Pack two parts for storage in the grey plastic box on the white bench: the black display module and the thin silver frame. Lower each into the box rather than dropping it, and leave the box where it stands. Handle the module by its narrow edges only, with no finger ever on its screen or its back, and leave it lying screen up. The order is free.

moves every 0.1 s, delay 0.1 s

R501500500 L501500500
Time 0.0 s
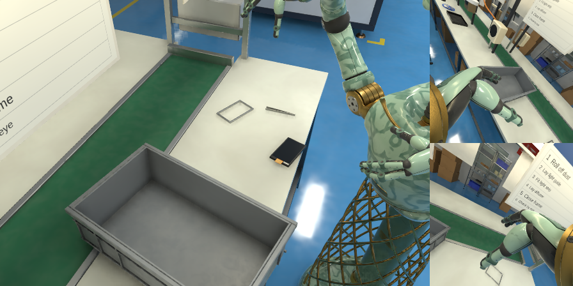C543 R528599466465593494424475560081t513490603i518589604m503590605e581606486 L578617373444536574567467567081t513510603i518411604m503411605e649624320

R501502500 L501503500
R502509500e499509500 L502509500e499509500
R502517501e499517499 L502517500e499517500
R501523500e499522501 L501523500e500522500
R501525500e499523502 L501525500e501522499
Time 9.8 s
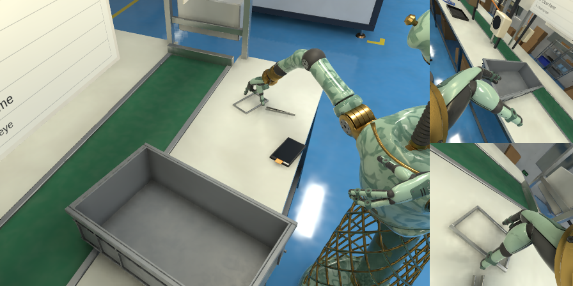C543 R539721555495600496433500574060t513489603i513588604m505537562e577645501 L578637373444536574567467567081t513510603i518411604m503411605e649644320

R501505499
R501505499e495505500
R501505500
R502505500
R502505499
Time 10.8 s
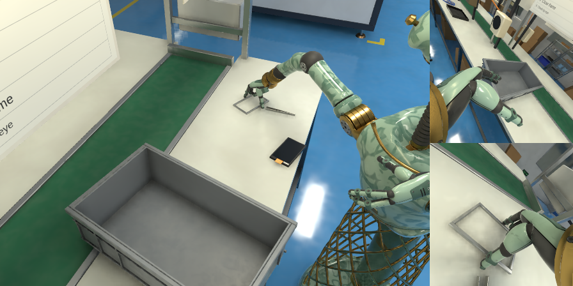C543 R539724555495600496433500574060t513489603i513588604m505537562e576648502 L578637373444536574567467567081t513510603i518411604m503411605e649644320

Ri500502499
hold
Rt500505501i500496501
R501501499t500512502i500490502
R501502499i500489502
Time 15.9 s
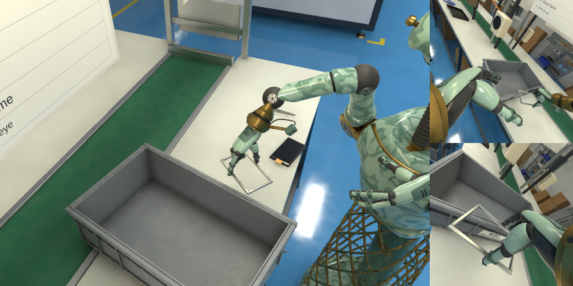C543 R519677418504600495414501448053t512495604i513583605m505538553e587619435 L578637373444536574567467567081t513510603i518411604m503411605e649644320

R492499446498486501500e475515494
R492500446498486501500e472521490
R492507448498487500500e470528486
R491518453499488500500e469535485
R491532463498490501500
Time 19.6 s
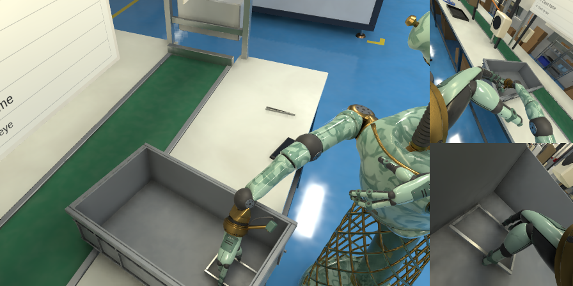C543 R510721366506600496443500418053t512495605i512583605m505538553e561661421 L578637373444536574567467567081t513510603i518411604m503411605e649643321

R502505502
R502505502
R502500503
R502499503
hold
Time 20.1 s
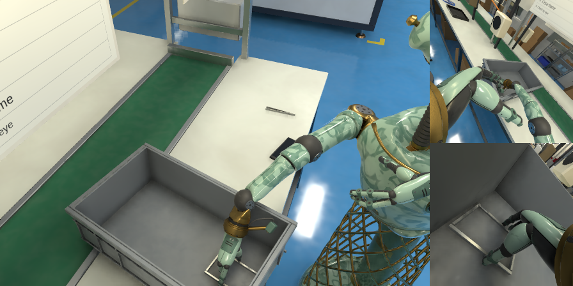C543 R510722366506600496443500418053t512495605i512583605m505538553e561663421 L578637373444536574567467567081t513510603i518411604m503411605e649643321

R502500502
hold
hold
Rt501511502i501488502
Rt500505501i500495501
Rt500499500i500501500
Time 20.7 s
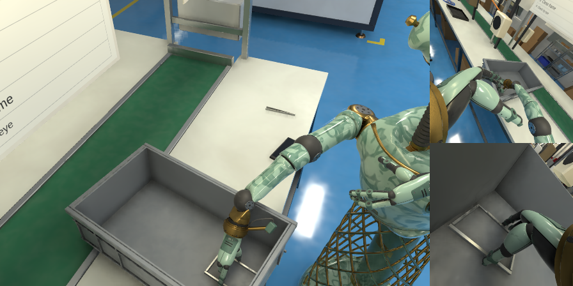C543 R510722366506600496443500418054t512494604i513583605m505538553e561663421 L578637373444536574567467567081t513510603i518411604m503411605e649643321

Rt500499500i500502500
Rt500498499i500503499
Rt500497499i500503499
Ri500504499m500499503
Rt501497499i500505498m500500505
Ri500506498m500500505
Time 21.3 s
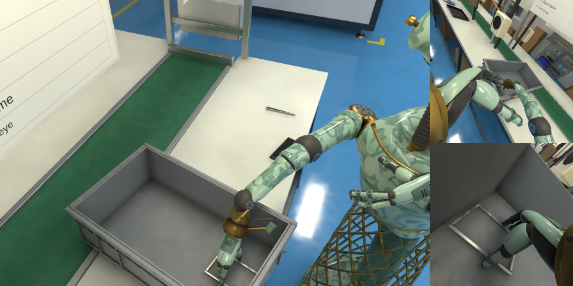C543 R510722366506600496443500418058t512491603i513585605m505537553e561663421 L578637373444536574567467567081t513510603i518411604m503411605e649643320

Rt501499500m500500505
Ri500501500m500500504
R503498503i500498501m500499504 L501498502
R503494503e499497500 L501495502e499496499
R502488502e499493500 L501489502e499490499
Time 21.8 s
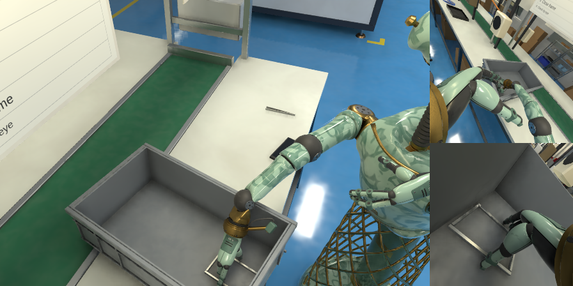C543 R511722366506600496443500418062t513489603i513590603m505537561e561662421 L578637373444536574567467567081t513510603i518411604m503411605e649643321

R502483502e499488500 L501484502e499484499
R503479503e500483500 L501479501e499480500
R502475503e500480500 L501474501e499478501
R502474503e500480500 L501474502e498478501
R502478503e500483500 L500479502e498480500
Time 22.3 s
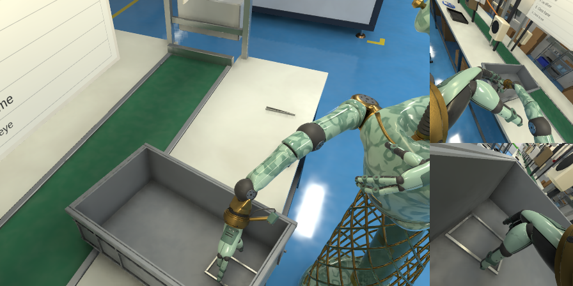C543 R510710366506600496443500418061t513489603i513589604m505536562e561652421 L578625373444536574567467567081t513510603i518411604m503411605e649634321

R502480503e499485500 L500481502e499482499
R503480502e500484500 L501480502e499482499
R503481502e500485500 L501481502e499482499
R502480503e499485500 L501481502e499482499
R502481503e499485500 L501481501e499482499
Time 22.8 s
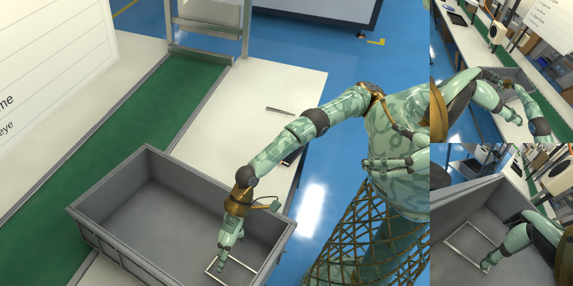C543 R510699366506600496443500418061t513489603i513589604m505536562e561641421 L578614373444536574567467567081t513510603i518411604m503411605e649622321

R502480503e499485500 L501481502e499481499
R502478503e500483500 L501479502e499480500
R503479503e500483500 L501479502e499480500
R503481503e500485500 L501481502e499481499
R502479503e499484500 L501480502e499481499
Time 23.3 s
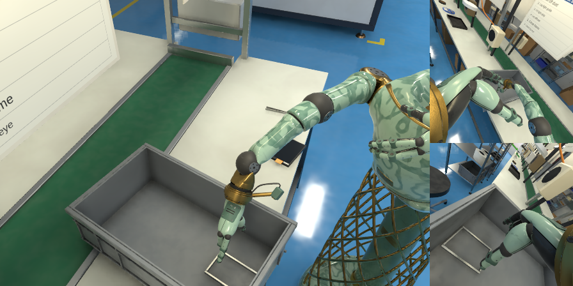C543 R510688366506600496443500418061t513489603i513589604m505536562e561629421 L578603373444536574567467567081t513510603i518411604m503411605e649611321

R503479503e500484500 L500479501e499480499
R503480503e500484500 L500480502e499481499
R502482503e499486500 L501482502e499482499
R502486503e499489500 L501486502e500484498
R503491503 L501491502e500490498
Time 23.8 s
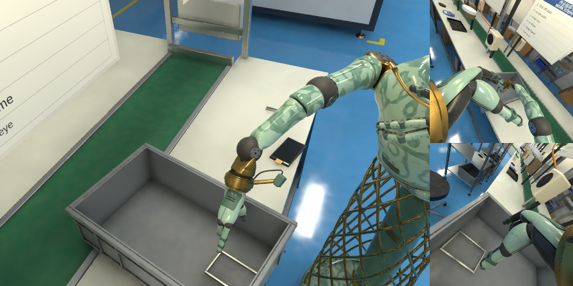C543 R510677366506600496443500418061t513489603i513589604m505536562e561618421 L578592373444536574567467567081t513510603i518411604m503411605e649600321

hold
hold
hold
hold
R505499512499503500500
